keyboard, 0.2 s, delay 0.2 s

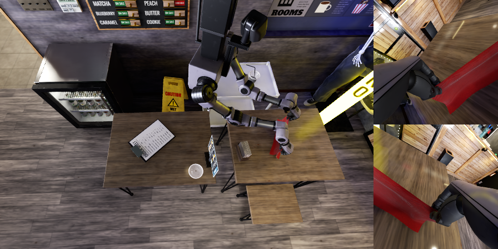R 721 1342 473, -7 100 3, 92 7 -38, 0, tips 14 36 124, 21 50 126, 5 51 126, -11 47 122, -28 48 110. L 832 1343 725, -7 100 3, -90 -8 43, 0, tips 14 -37 125, 21 -51 126, 5 -52 126, -11 -47 122, -28 -48 109. Base. Camera 2200, 1 90 45, 100 -2 0

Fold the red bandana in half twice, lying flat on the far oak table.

R> a27 r8 w12 i3 j6 L> a27 r8 w12 i2 j6
